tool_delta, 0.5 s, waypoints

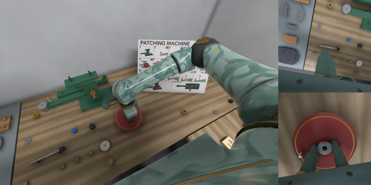R -53 547 278, -1 100 2, -45 -2 89, 32. L -467 282 113, -8 98 18, 90 -1 44, 0. Base. Head -26 52. Camera 603, 0 79 61, 100 0 0

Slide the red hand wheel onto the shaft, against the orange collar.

R541530406430499500468 L499500500 B500500500
